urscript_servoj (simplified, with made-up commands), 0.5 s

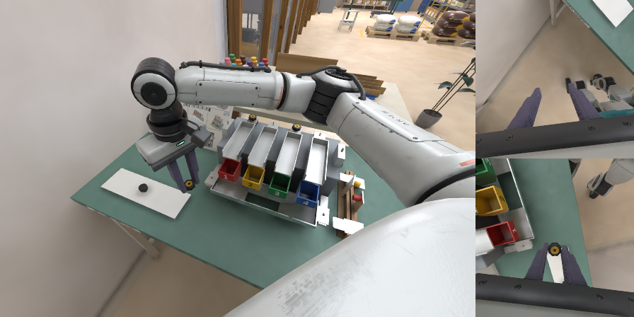R joints 85 21 -80 96 85 -99 -123, 447 -52 977, 1 0 -100, -30 95 0, 29. L joints 129 78 -104 125 111 -105 49, 320 336 1091, 0 0 -100, 1 -100 0, 61. Torso joints 390. Base. Head -27 46. Camera 141 -36 1360, 61 -32 -72, -46 -89 0
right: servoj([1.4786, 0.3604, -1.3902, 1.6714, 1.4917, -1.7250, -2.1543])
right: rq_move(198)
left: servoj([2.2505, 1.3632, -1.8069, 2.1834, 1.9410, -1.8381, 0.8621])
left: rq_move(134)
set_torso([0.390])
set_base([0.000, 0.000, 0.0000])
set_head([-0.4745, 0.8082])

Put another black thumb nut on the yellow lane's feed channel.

right: servoj([1.6039, 0.6184, -1.3797, 1.6167, 1.6114, -1.7825, -2.3047])
right: rq_move(209)
left: servoj([2.2446, 1.3674, -1.8116, 2.1895, 1.9328, -1.8305, 0.8615])
set_torso([0.394])
set_base([0.000, 0.000, 0.0002])
